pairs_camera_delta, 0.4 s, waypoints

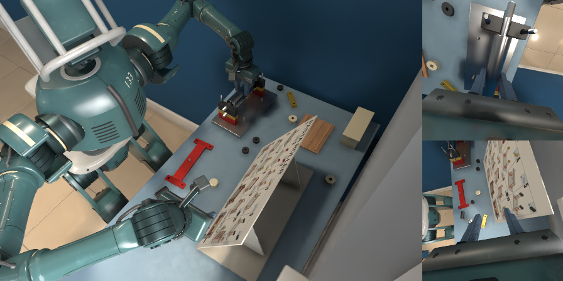R -25 156 727, 33 8 94, 84 43 -33, 50. L 115 -188 1192, 8 60 80, -78 -46 42, 29. Base. Camera 950, -7 -60 -80

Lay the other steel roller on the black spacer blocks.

R: position x=+0 y=+0 z=+0 rotation rx=+0.0 ry=+0.1 rz=+0.0 | L: position x=+0 y=+1 z=+2 rotation rx=+0.1 ry=-0.5 rz=+0.4 grip=+11 | base forward=+0 left=+0 turn_left=+0.0
